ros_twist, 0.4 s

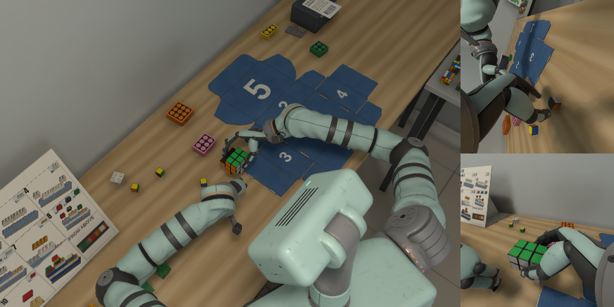R 543 -92 86, -27 66 -70, 92 38 0, 50, tips 13 9 105, 20 71 105, 5 71 105. L 469 -34 43, 28 12 -95, -38 93 0, 17, tips 13 -18 104, 13 -60 106, 6 -36 58. Base. Camera -49 247 1185, 47 -26 -84, -49 -87 -1

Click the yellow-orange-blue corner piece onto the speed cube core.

right_twist: {linear: {x: 0.000, y: 0.000, z: 0.000}, angular: {x: 0.00, y: 0.00, z: 0.00}}
right_gripper: {position: 0.035}
right_thumb: {thumb_x: 0.001, thumb_y: 0.022, thumb_z: -0.015}
right_index: {index_x: 0.001, index_y: -0.012, index_z: -0.005}
right_middle: {middle_x: -0.001, middle_y: -0.010, middle_z: -0.005}
left_twist: {linear: {x: 0.114, y: 0.052, z: 0.035}, angular: {x: -0.36, y: 0.68, z: 0.29}}
left_gripper: {position: 0.018}
left_thumb: {thumb_x: 0.000, thumb_y: 0.000, thumb_z: 0.000}
left_index: {index_x: 0.000, index_y: 0.000, index_z: 0.000}
left_middle: {middle_x: -0.002, middle_y: -0.001, middle_z: 0.004}
cmd_vel: {linear: {x: 0.000, y: 0.000}, angular: {z: 0.000}}
